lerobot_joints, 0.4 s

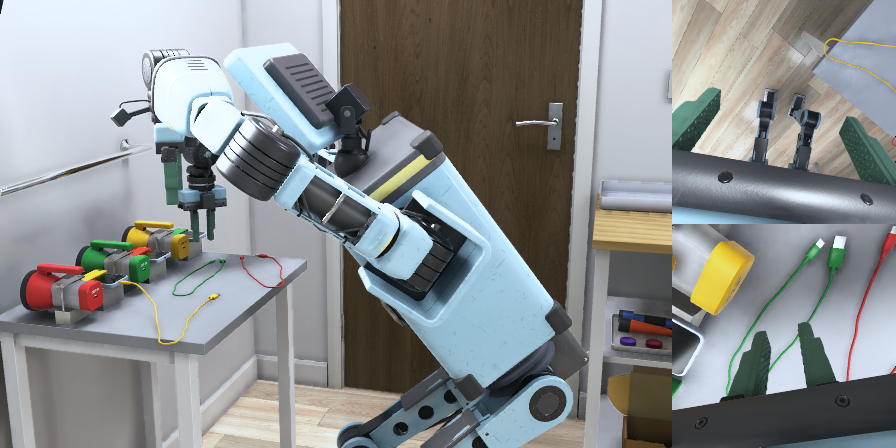R joints 148 79 -103 105 -84 96 -89, 471 -465 89, 2 0 -100, -91 -41 -2, 27. L joints 163 23 -88 82 -58 109 -114, 491 106 322, 0 0 -100, 0 -100 0, 110. Torso joints 242. Base. Camera 381 1585 621, -11 -96 -24, -99 12 -1
{"right_j1.pos": 148.5, "right_j2.pos": 78.9, "right_j3.pos": -102.7, "right_j4.pos": 105.0, "right_j5.pos": -84.1, "right_j6.pos": 96.1, "right_j7.pos": -88.5, "right_grip.pos": 24, "left_j1.pos": 162.6, "left_j2.pos": 23.1, "left_j3.pos": -87.7, "left_j4.pos": 82.4, "left_j5.pos": -58.3, "left_j6.pos": 109.1, "left_j7.pos": -114.4, "left_grip.pos": 100, "t1.pos": 241.5, "forward.pos": 0.0, "left.pos": 0.0, "turn_left.pos": 0.0}

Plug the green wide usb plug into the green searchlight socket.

{"right_j1.pos": 144.8, "right_j2.pos": 88.2, "right_j3.pos": -102.8, "right_j4.pos": 104.4, "right_j5.pos": -88.6, "right_j6.pos": 94.2, "right_j7.pos": -85.2, "right_grip.pos": 24, "left_j1.pos": 162.6, "left_j2.pos": 23.1, "left_j3.pos": -87.7, "left_j4.pos": 82.4, "left_j5.pos": -58.3, "left_j6.pos": 109.2, "left_j7.pos": -114.5, "left_grip.pos": 100, "t1.pos": 241.5, "forward.pos": 0.0, "left.pos": 0.0, "turn_left.pos": 0.0}
